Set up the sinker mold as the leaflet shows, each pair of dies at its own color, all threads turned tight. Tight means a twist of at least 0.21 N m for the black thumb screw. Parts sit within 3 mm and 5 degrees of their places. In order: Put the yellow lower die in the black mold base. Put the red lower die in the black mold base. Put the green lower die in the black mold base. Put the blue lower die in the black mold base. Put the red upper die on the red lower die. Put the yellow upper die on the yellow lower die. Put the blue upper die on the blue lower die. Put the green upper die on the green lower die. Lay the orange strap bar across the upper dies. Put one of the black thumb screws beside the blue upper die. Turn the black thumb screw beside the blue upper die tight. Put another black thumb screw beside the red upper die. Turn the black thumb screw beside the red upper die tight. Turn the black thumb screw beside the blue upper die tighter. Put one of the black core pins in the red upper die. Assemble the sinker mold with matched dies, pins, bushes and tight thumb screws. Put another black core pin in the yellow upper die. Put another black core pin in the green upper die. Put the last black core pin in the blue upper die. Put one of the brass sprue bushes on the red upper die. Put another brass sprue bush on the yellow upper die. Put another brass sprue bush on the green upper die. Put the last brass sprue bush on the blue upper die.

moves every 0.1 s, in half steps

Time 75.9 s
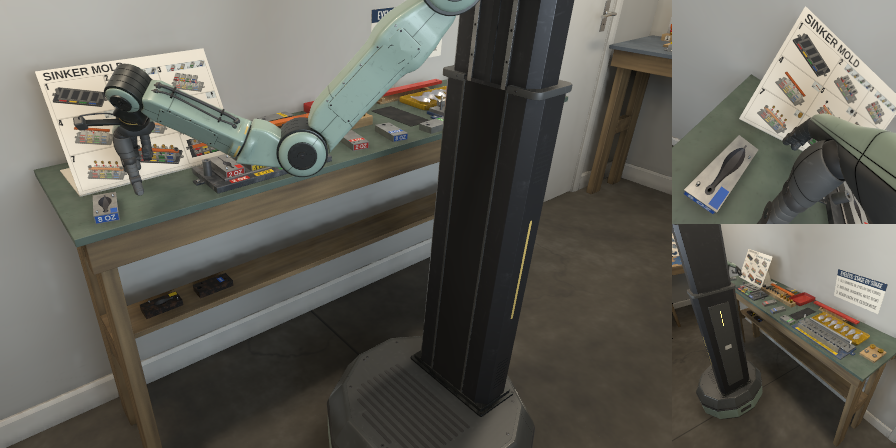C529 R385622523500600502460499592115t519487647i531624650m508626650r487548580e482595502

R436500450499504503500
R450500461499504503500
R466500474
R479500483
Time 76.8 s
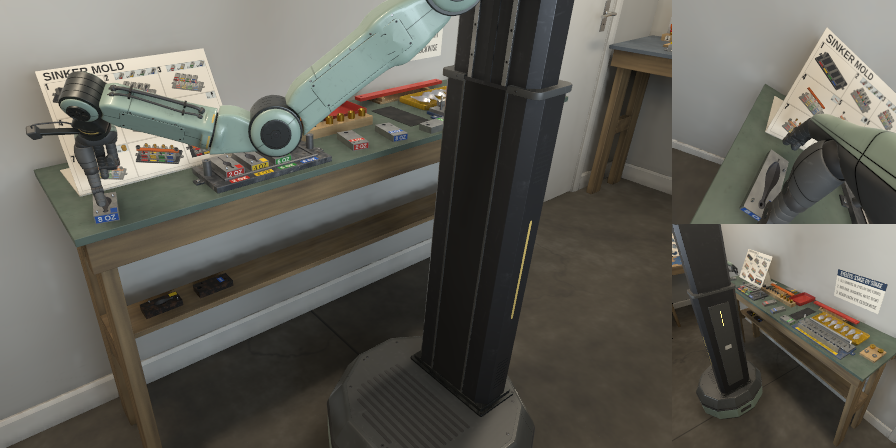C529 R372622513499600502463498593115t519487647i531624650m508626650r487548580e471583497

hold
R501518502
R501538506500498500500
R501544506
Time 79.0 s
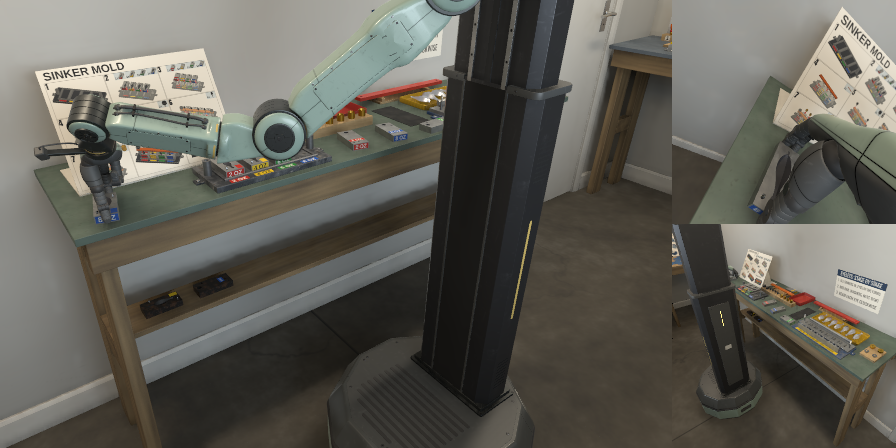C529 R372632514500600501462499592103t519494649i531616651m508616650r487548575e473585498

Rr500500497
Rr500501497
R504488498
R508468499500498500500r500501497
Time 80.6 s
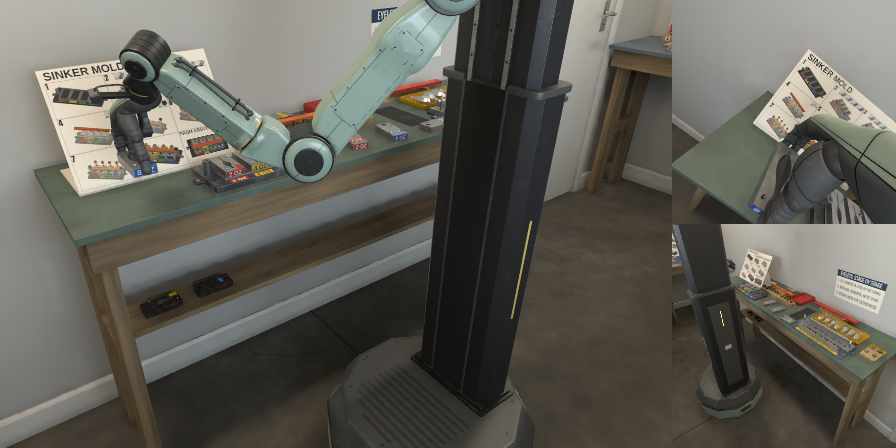C529 R394606515499600501441498580103t519494649i530616650m508616650r487551567e486599500

hold
hold
B496500500
B488500500
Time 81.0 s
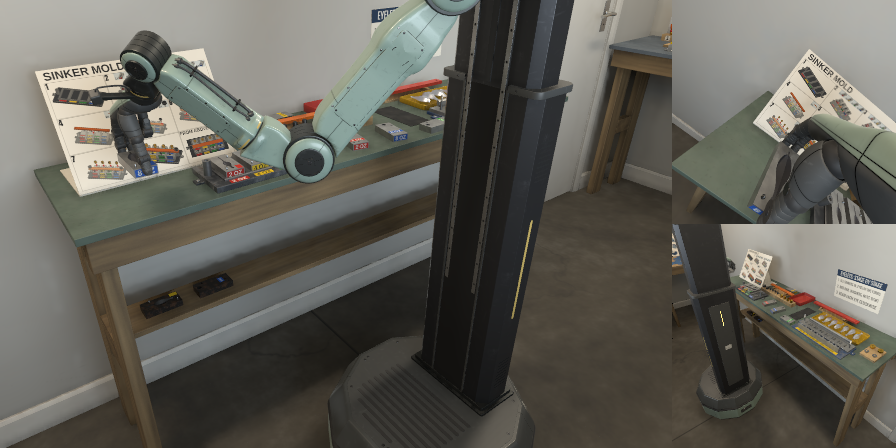C529 R395606515499600502440498580103t519494649i530616650m508616650r487551567e487598500

B477500500
B467500500
R506494504498500501500t500535503i499481502m500481500r500501500 B459500500
B452500500
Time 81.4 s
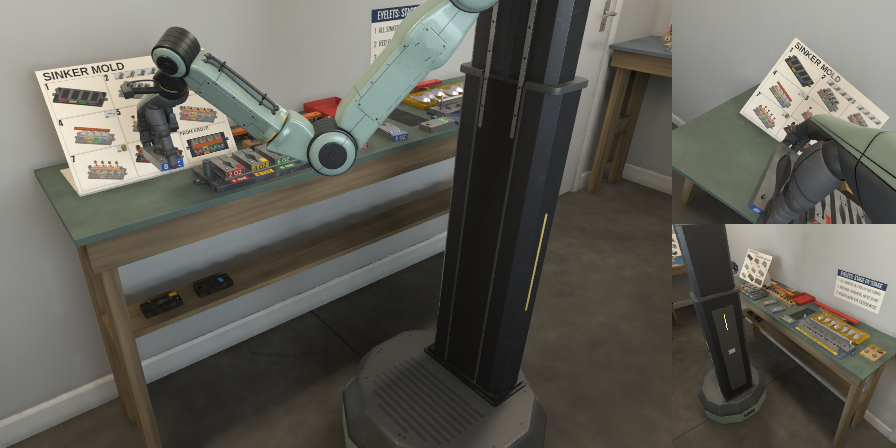C529 R408606525499600501440499580103t519494649i530616650m508616650r487551567e498598508

B447500500
B444500500
B443500500
B445500500
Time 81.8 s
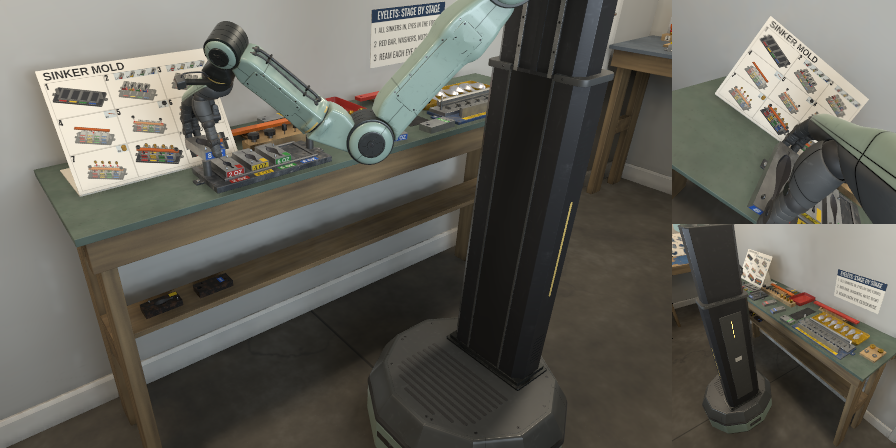C529 R428606539499600501440499580103t519494649i530616650m508616650r487552567e518598523

B449500500
B454500500
B462500500
B471500499
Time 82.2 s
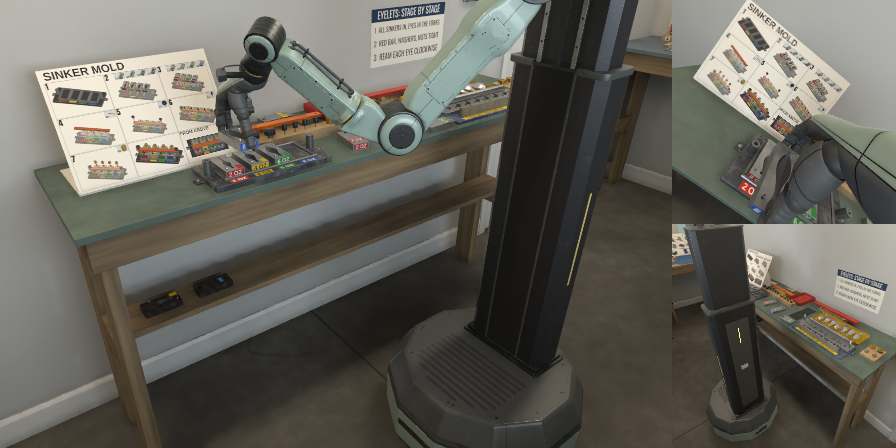C529 R444606551499600501440499580103t518494649i530616650m508616650r487552567e535599535

B481500499
Rt501534503i499480501 B491500500
B498500494
B501500482
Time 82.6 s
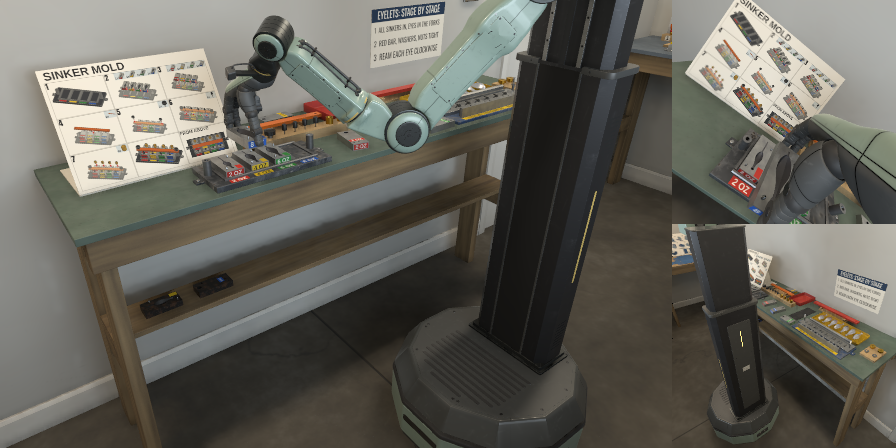C529 R447606554499600501441499581103t518493649i531615650m508616650r487552567e539599538

R499498503 B501500467
B500500456
B499500449
R501498502 B500500448
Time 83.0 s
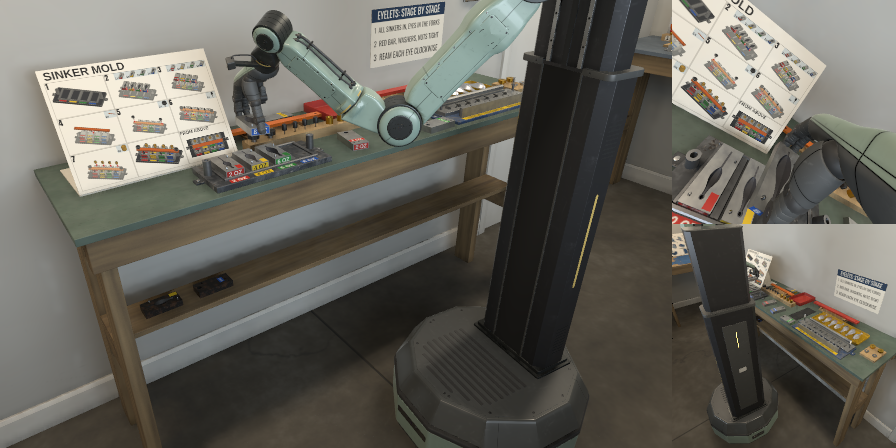C529 R448606579499600501454499589103t518493649i531615650m509615650r487552567e537598549

B500500453
B500500461
B500500473
B500500487
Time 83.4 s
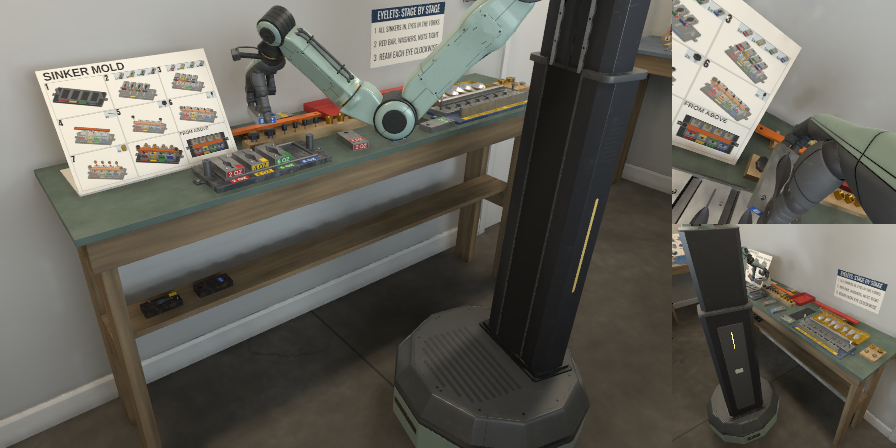C529 R451606597499600501463499593103t518493649i531615650m509615650r487552567e536598559

R500498496
hold
R501498497
hold
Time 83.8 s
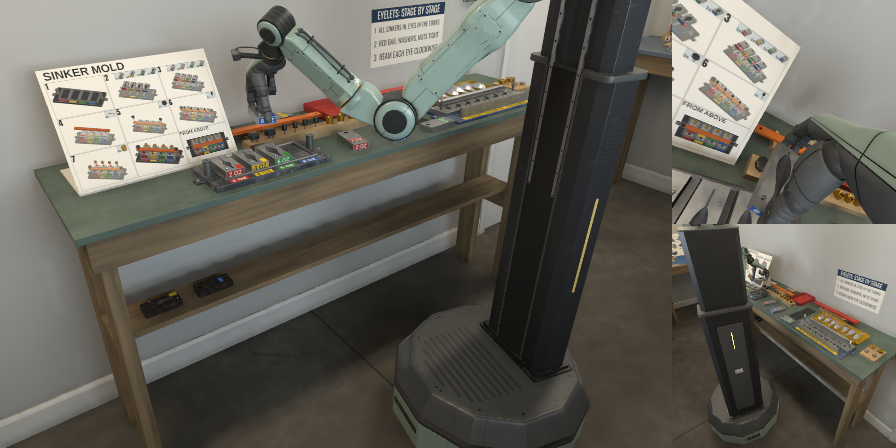C529 R451606597499600501463499593103t518493649i531615650m509615650r487552567e537598559

hold
R520512495500494500500t502534503
R543528487500486500500
R561540484500480500500
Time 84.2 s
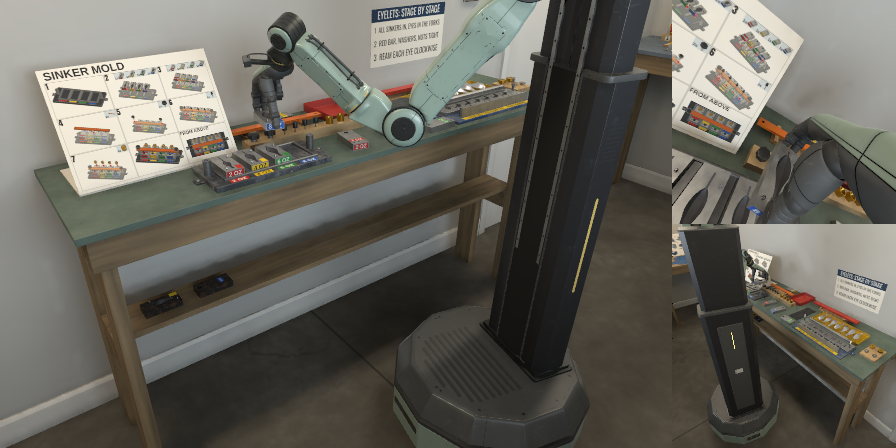C529 R457611595499600501456499590103t519493649i531615650m509615650r487552567e542603559

R570544484500478500500
R563542485499480498500
R549532487499484498500
R533522492499488498500
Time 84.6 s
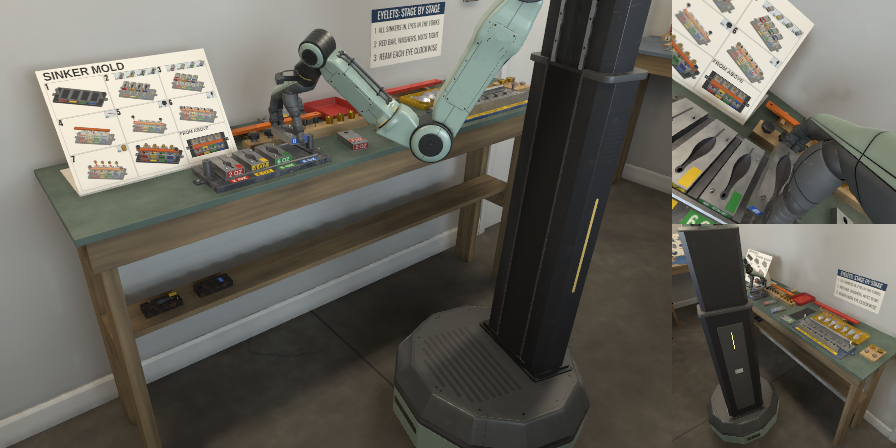C529 R470619592500600501444499583103t519493649i531615650m509615650r487552567e558612557

R522514495499492498500
R512506497
R506502499
hold
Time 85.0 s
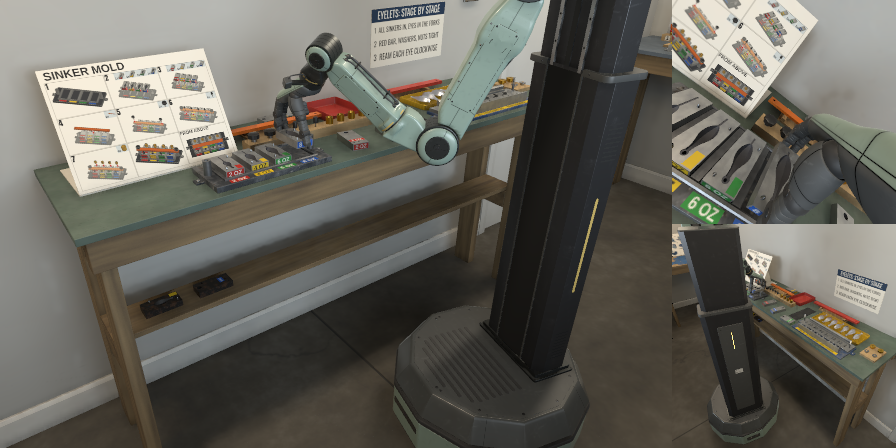C529 R472621591500600501442499581103t519493649i531615650m509615650r487552567e562614557

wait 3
Rt500533503m499483499
hold
hold
R500508500
R501520502
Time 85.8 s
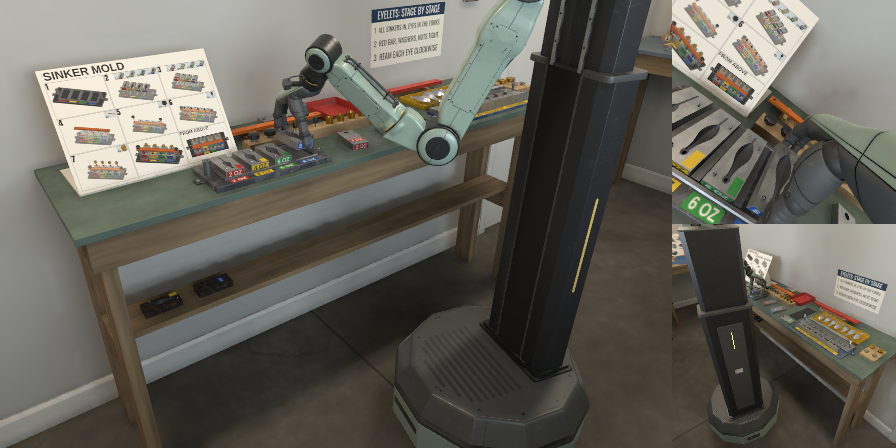C529 R472622592500600501442499581103t519493649i530614650m508615650r487552567e563614556

R501522502
R500520500502500499500
R500514500
R500510500
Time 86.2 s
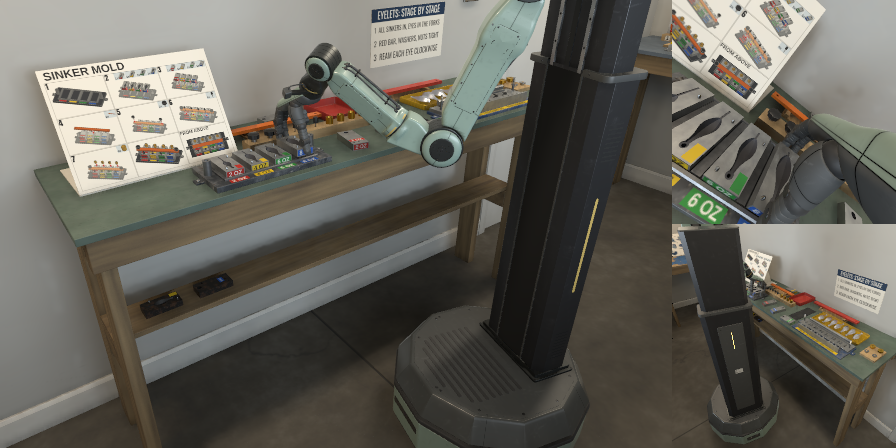C529 R472627592501600502442499582103t519493649i530614650m508615650r487552567e565615556

R500508500
R500506500
R502504499
R502502499
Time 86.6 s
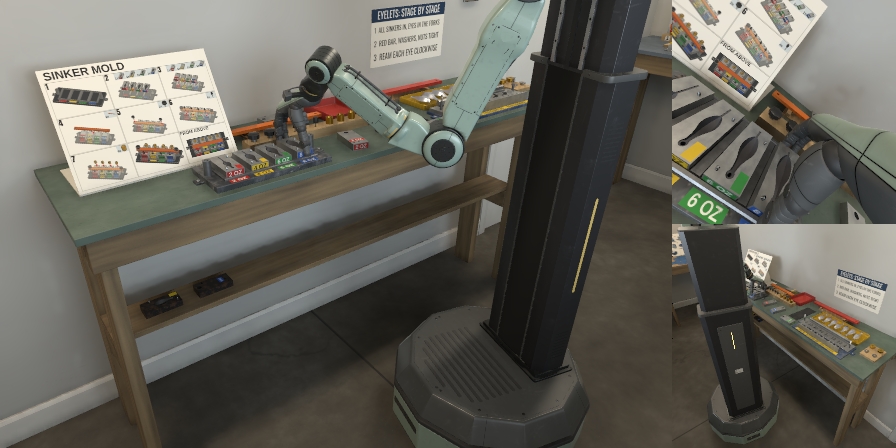C529 R472628592500600502442499581103t518493649i530614650m508615650r487552567e566615556

hold
hold
Rt501524504i499485502m500487500
Rt500508502i500495501m500496500
Rt500499500i500501500m500501500
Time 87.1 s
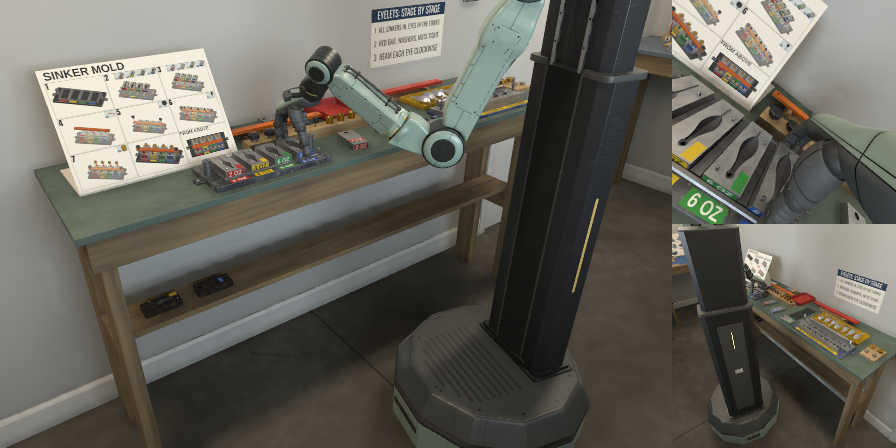C529 R472628592501600502442499581105t518491649i531615650m508615650r487552567e566615556

hold
Ri500501500m500501500
R500494500t500499500
R500478500t500498499i500502500m500502500
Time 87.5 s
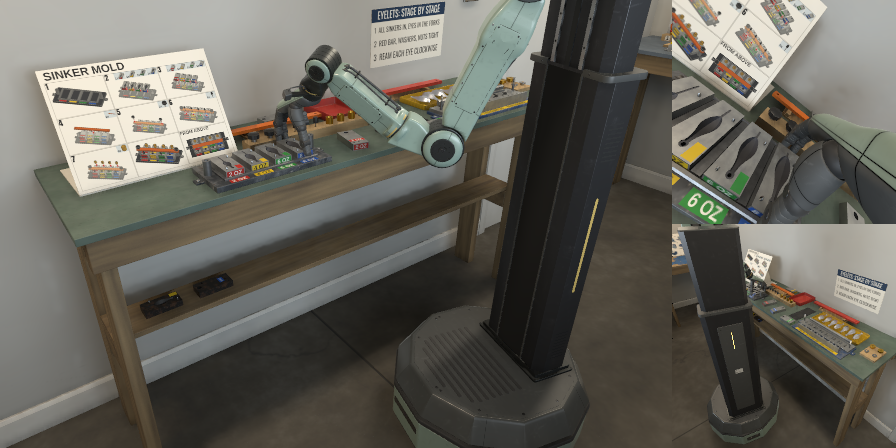C529 R472627592501600502442499581108t518490648i531617650m508617650r487552567e565615556

R505464502t500497499i500504500m500508500r500499503
R530466517501504502500t501497499i500505500m500509500r500499506
R555478535500508500500i500504500m500506500r500499506
R571492545500510500500i500504499r500499507
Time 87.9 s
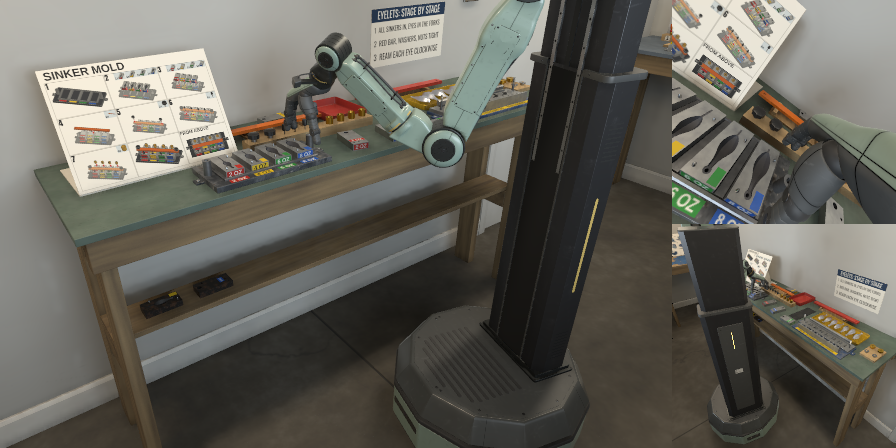C529 R480621597500600502445498584115t519487647i531623650m508626650r487550573e567615557

R576500547500510500500r500499506
R579504548500510500500r500498505
R579506548500510500500
R576506547500510500500
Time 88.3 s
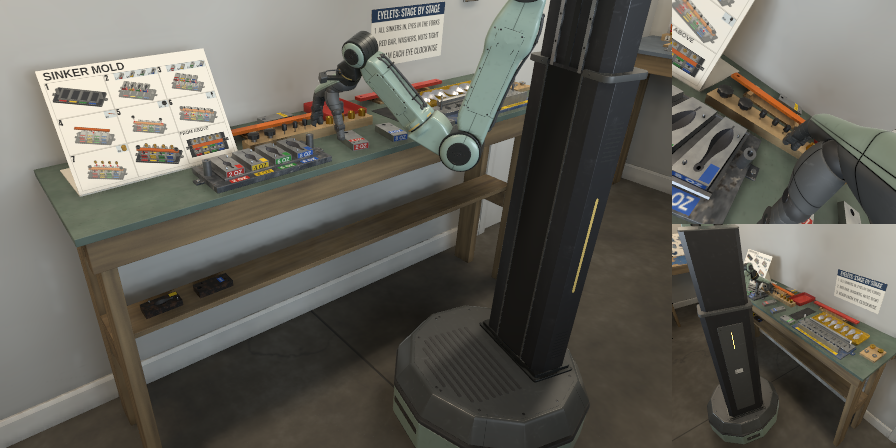C529 R498622608499600501452498588115t519487647i531624650m508626650r487548579e578619558

R574504548500512500500r500500501
R564504539499510498500
R549504531501506497500
R533502520502504499500
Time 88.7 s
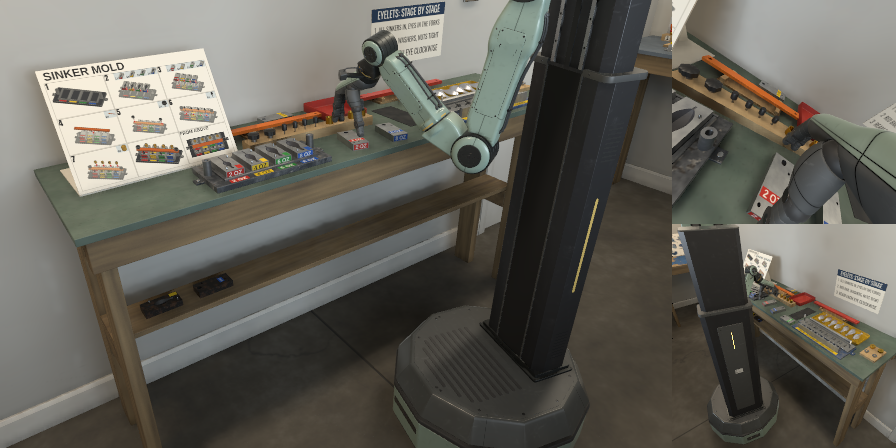C529 R511622616499600501457499590115t519487647i531624650m508626650r487548580e586620558

R520502511
R510502507500502500500
R503500503
hold
hold
